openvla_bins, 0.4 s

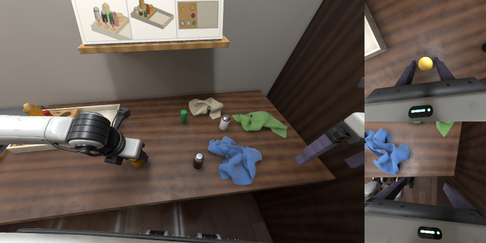R 401 109 365, 1 66 75, 100 3 -4, 128. L -173 135 494, 3 44 90, 99 10 -9, 63. Base. Head 3 49. Camera 1304, 0 -66 -75

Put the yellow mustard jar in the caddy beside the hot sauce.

128 128 128 128 128 128 255 128 126 126 128 128 128 50 128 128 128 128 128
